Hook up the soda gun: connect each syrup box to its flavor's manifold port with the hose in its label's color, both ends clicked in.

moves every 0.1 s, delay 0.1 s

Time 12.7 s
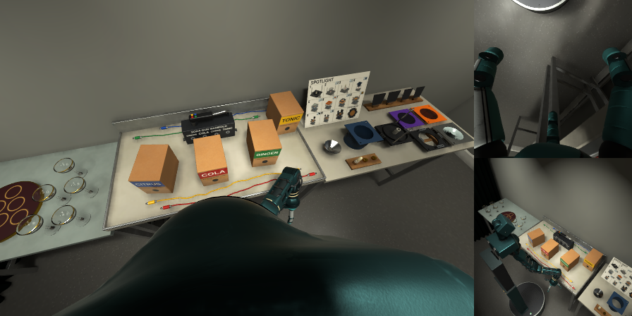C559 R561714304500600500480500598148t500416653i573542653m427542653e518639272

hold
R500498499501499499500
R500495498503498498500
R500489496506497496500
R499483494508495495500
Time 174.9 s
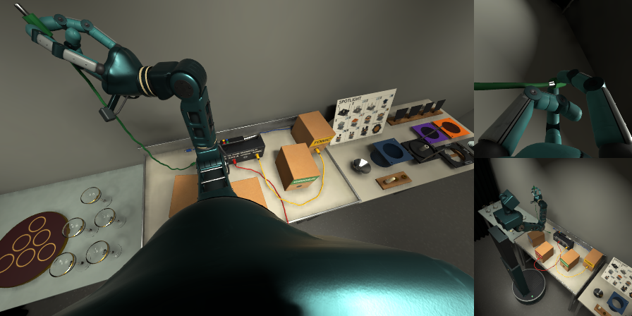C559 R418532332418443507557418494024t500530606i514508653m487508652e480614310

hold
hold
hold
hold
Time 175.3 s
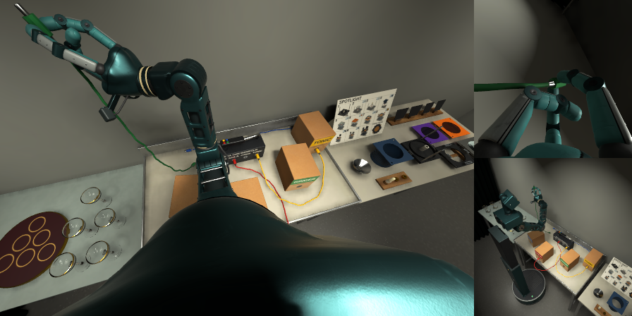C559 R418532332418443507557418495024t500530606i514508653m487508652e480614310

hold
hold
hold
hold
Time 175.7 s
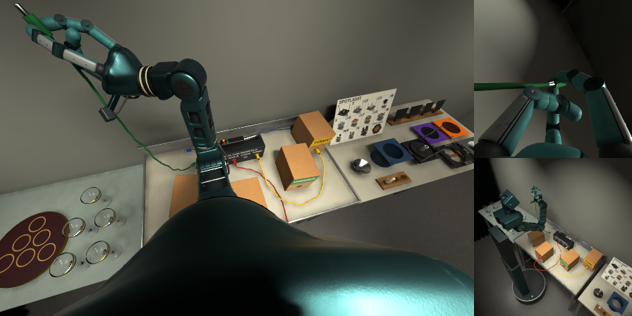C559 R418532332418443507557418495024t500530606i514508653m487508652e480614310

R501500499
R507499498
R515497496500501501500
R526496492500502502500
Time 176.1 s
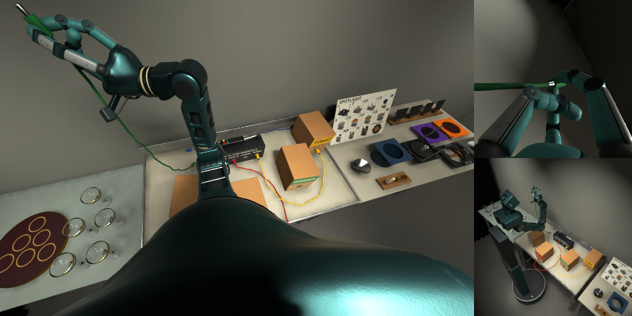C559 R419532332418443507557418494024t500530606i514508653m487508652e481614310

R536495489501503502500
R546494487501503502500
R552494487501504503500
R554496488500504503500
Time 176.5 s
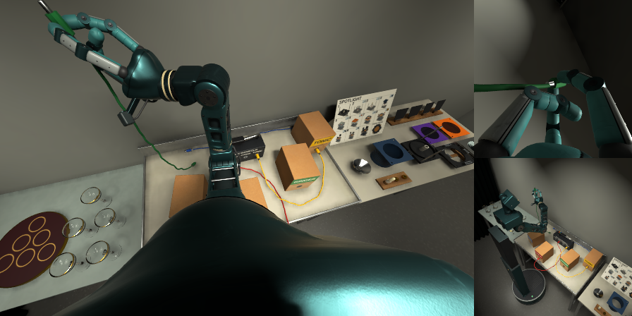C559 R434530328420441510559419492024t500530606i514508653m487508652e492615311

R555497489500505502500
R555497491501505501500
R556498494501505501500
R556500497501506501500
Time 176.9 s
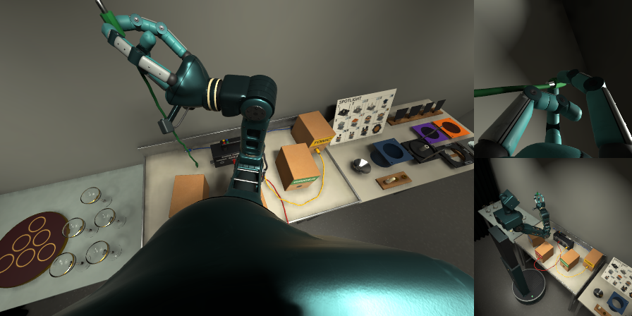C559 R458529323423439516560421487024t500530606i514508653m487508652e512616309

R556503500500507500500
R556506502500508499500
R555508503500509499500
R554511504499510498500
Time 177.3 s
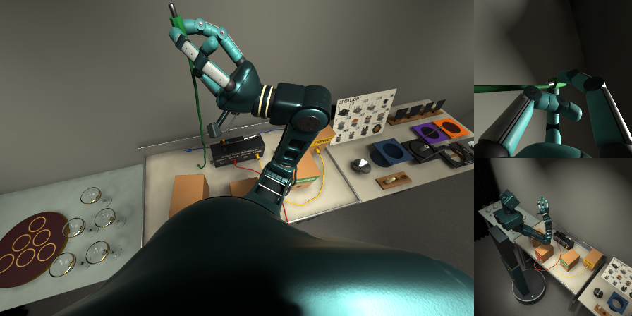C559 R482530323424439525557420480024t500530606i514508653m487508652e532617299

R553514505499510497500
R552516505499511497500
R551519505498513497500
R549523505497515496500
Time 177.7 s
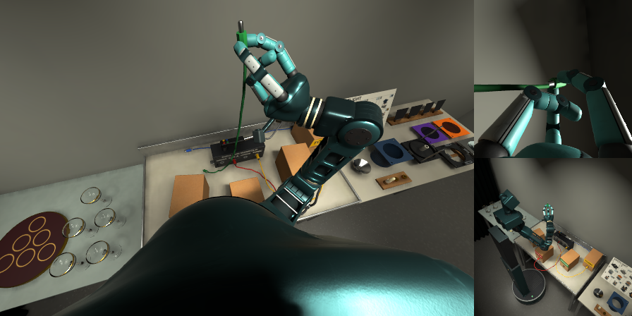C559 R509538325427443539549418472024t500530606i514508653m487508652e546619284

R547527504497516495500
R544531503496516495500
R541534502495517495500
R538538500495518495500
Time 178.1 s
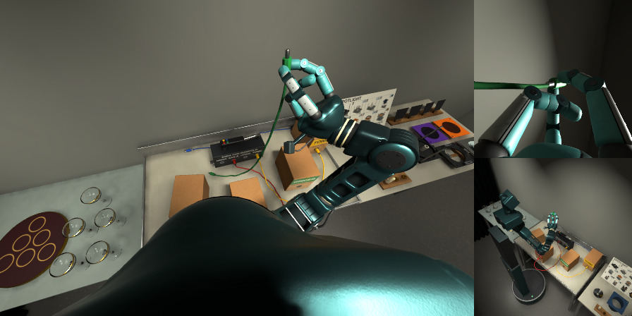C559 R527549327434450556538414467024t500530606i514508653m487508652e549622275

R534541498494518495500
R529543494494518495500
R525545491494518495500
R521547487494517496500
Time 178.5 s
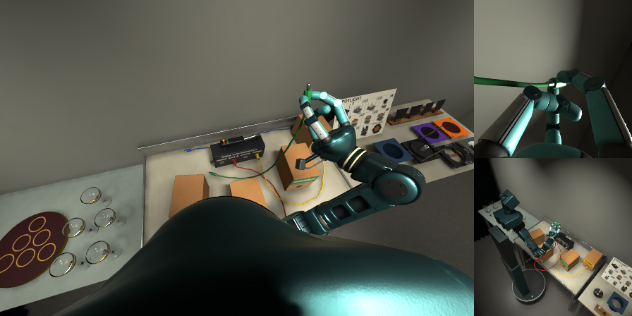C559 R543567326448460576522409466024t500530606i514508653m487508652e544630264

R518548483494516497500
R516548480494516498500
R514547479494515498500
R511543481495513498500
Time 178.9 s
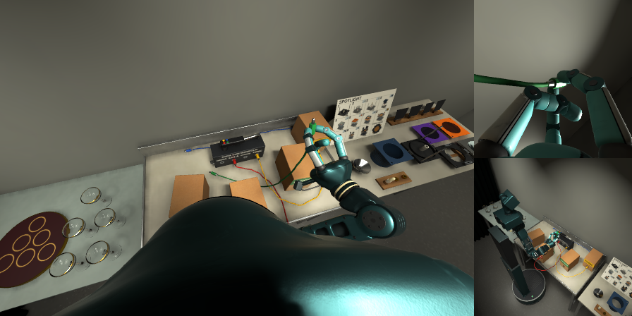C559 R552588320468469589509405470024t500530606i514508653m487508652e531639253

R509536484495511498500
R507526488496508499500
R505517492497504500500
R503509496498502500500
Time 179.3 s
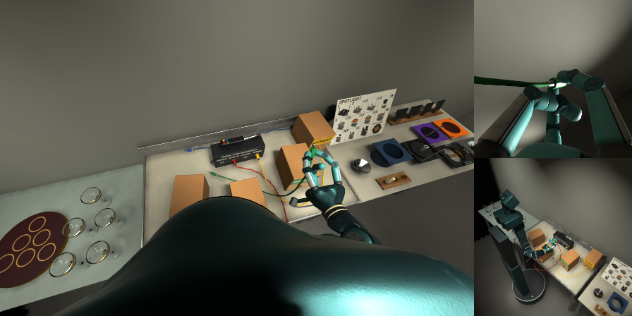C559 R557604312482476595503403476024t500530606i514508653m487508652e518644248

hold
hold
hold
R501505498499501500500
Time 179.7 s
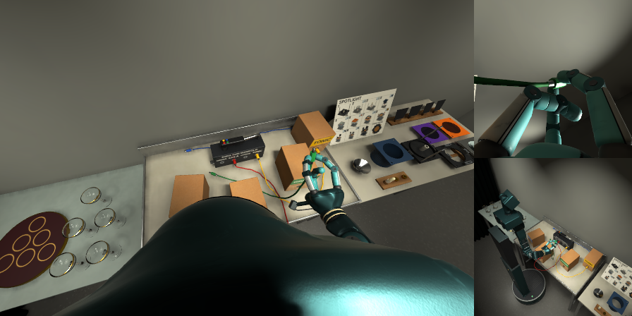C559 R558606311484477596502403477024t500530606i514508653m487508652e517644247

R503512494498503500500
R506521489496506500500
R509528486495508499500
R511536482493509499500
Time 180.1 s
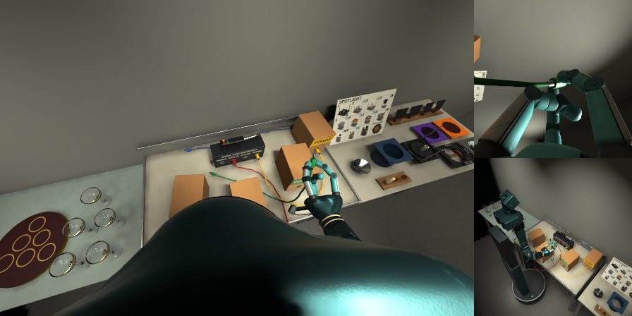C559 R560613308490481598501402481024t500530606i514508653m487508652e513645246

R512541478491510500500
R514543477490510501500
R515545479488509501500
R517545482487508501500
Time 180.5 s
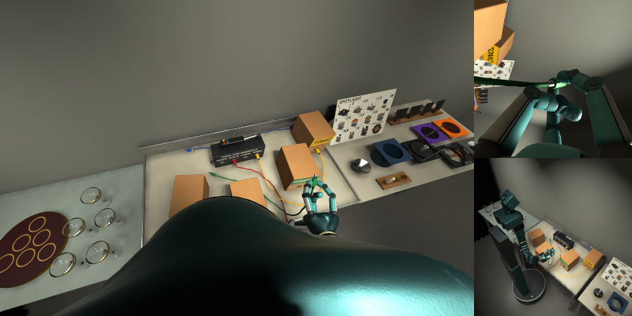C559 R566632299504495600499400495024t500530606i514508653m487508652e505646245

R520544484486507501500
R522544488485505502500
R525544493484503502500
R528542497482501502500
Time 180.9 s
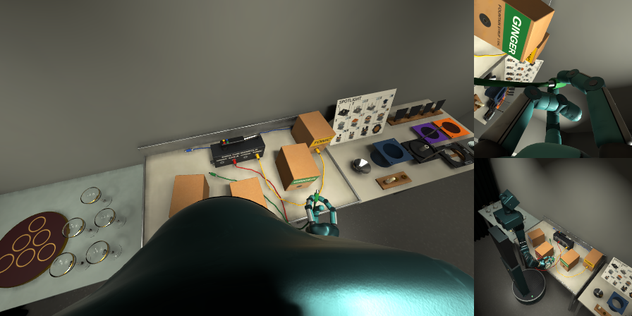C559 R575652292512516598502401516024t500530606i514508653m487508652e505646244

R528541499481500502500
R526539502481499502500
R521537506482497502500
R514533510482495501500
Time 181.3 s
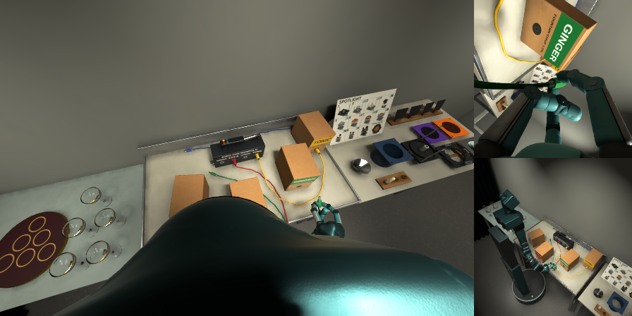C559 R587671292510542590504409541024t500530606i514508653m487508652e515644245

R508530514483493501500
R502526520485490500500
R498522524486489500500
R497517524488489500500
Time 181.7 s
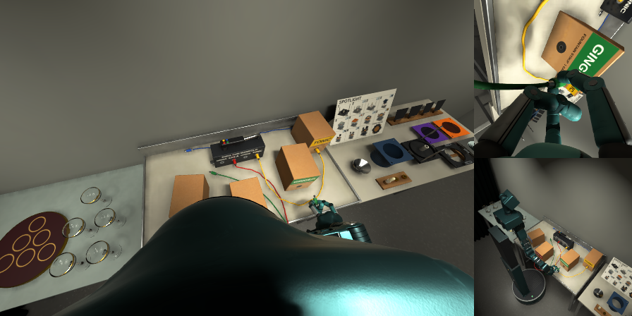C559 R589684299498562579498421562024t500530606i514508653m487508652e525642250

R497513522491490499500
R497509516494493499500
R497505510497496499500
R498502505499498500500
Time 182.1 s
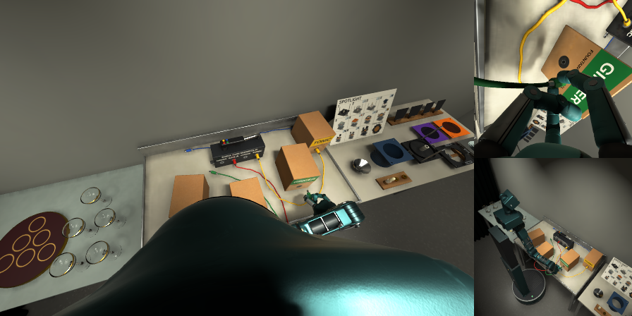C559 R588690307489571570489430570024t500530606i514508653m487508652e530639256

R499501501499499500500
hold
hold
hold
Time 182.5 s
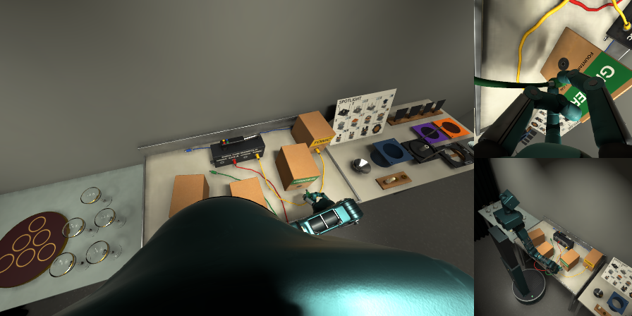C559 R587690308488572569487430571024t500530606i514508653m487508652e530639258

hold
R499505501
R497511503
R495519507
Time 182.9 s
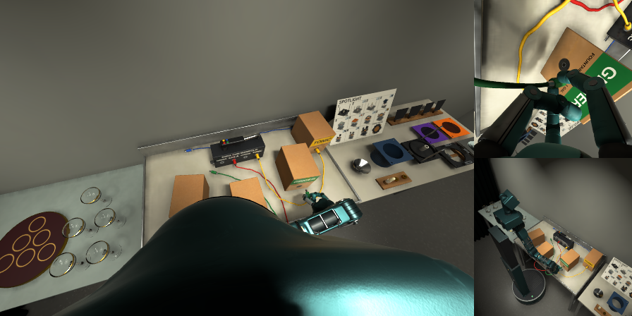C559 R587692308488572569488430571024t500530606i514508653m487508652e530639258

R495524509
R495520511501500500500
R496513512
R497506511
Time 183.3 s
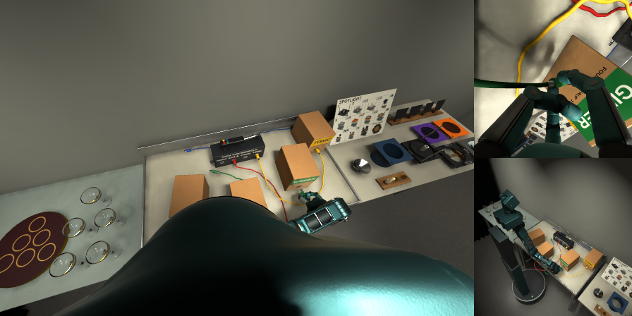C559 R585700312488571569488430570024t500530606i514508653m487508652e530639259

R498501509
R499499509
R499499508
R498500508
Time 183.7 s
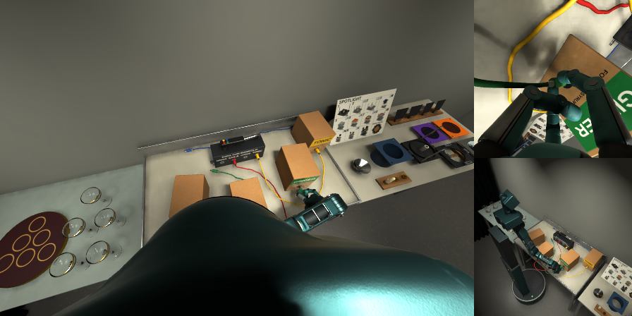C559 R584701317488571569487430570024t500530606i514508653m487508652e530638261

R498500508
R499500507500499500500
hold
R499500503500500500500
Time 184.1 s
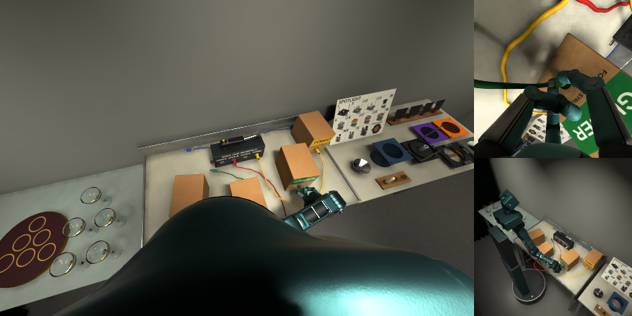C559 R584701319488571569487430570024t500530606i514508653m487508652e530638263

hold
hold
R498500510
R497500516
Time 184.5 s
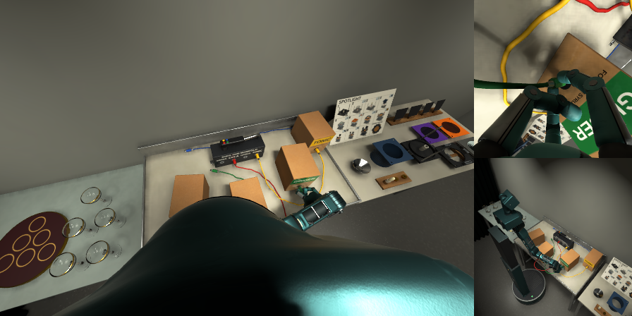C559 R584702319488572569487430571024t500530606i514508653m487507651e530638263

R498500515
R498500513
hold
hold
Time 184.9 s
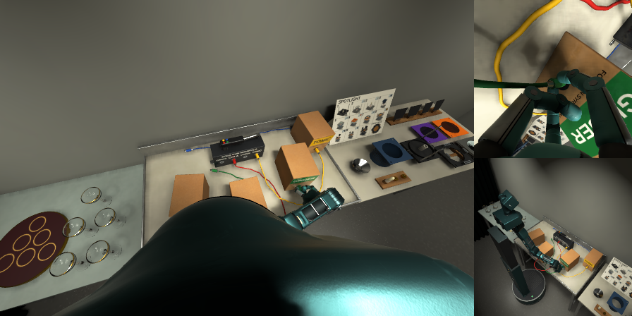C559 R583702322488572568487431571024t500530606i514508653m487507651e530638265

R499500505
R500500500
R500500497
R501500494
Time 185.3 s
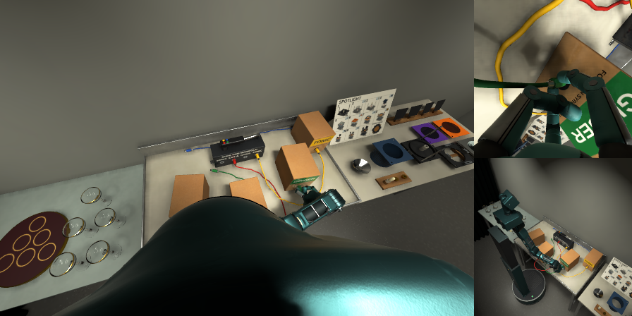C559 R584701320488571569487430570024t500530606i514508653m487508652e530638263

hold
R500500495
R501500495
hold
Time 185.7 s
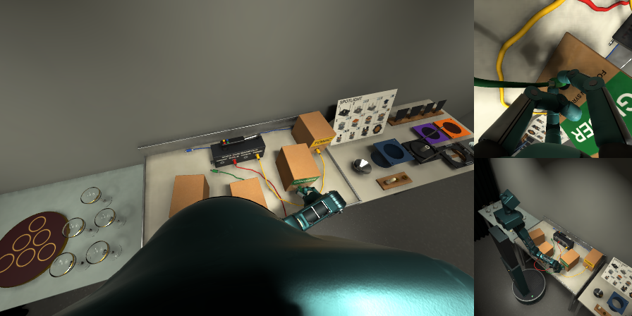C559 R584701319488571569487430570025t500530606i514508653m487508652e531638262

Ri502501499m499501498
Ri510506499m491505498
Rm490505498
R500499498i510506498m490506498
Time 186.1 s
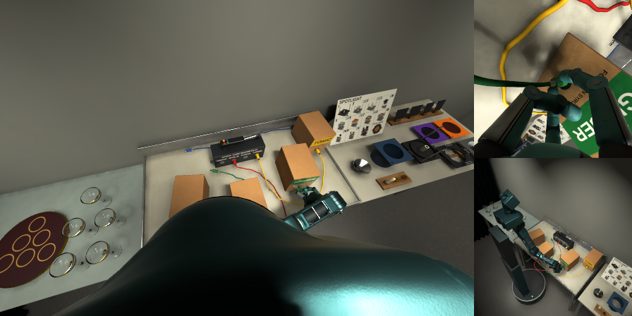C559 R584701318488571569487430570031t500530606i519511653m483510650e531638262

R499500500i505503500m493504501
Ri501501500m497501502
Ri499499501m500500503
hold
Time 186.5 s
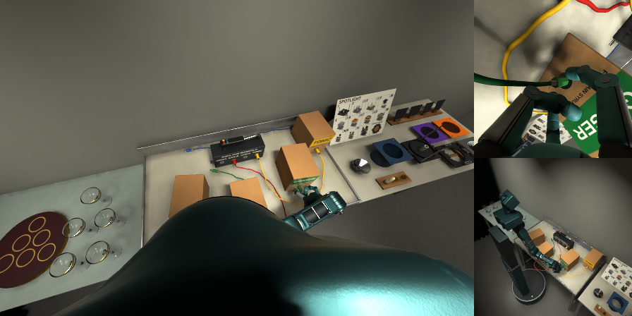C559 R584701318488571569487430570042t500530606i525514652m475515652e530638261

hold
hold
R500494498
R500486496
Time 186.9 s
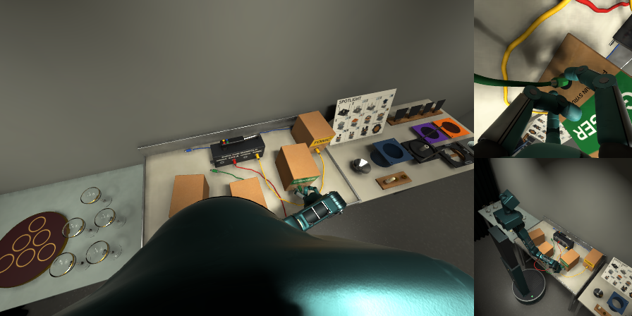C559 R584701318488571569487430570041t500530606i524514653m476514653e530638262

R497476494
R491468492500499500500
R481465488500497499500
R470466486501496498500
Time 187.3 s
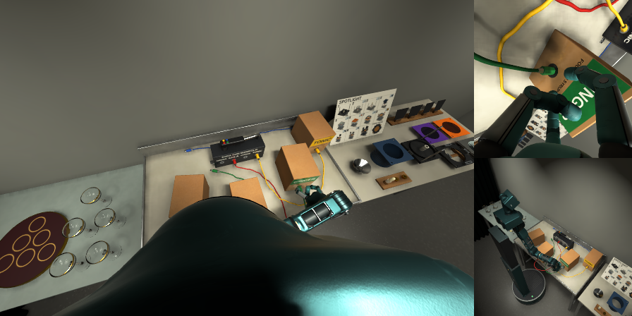C559 R581690315488572569486430570040t500530606i524514653m476514653e527640260

R461468490503496497500
R456469497505495496500
R454472505506494495500
R453476511507494494500
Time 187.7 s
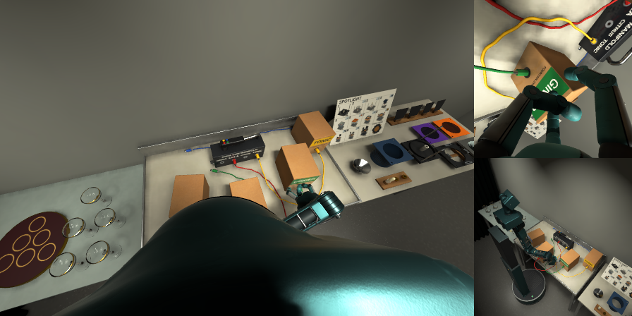C559 R565676312488569571478428566040t500530606i524514653m476514653e515644254

R452480516506494496500
R452483519506495497500
R453486521505495498500
R452489522504495499500
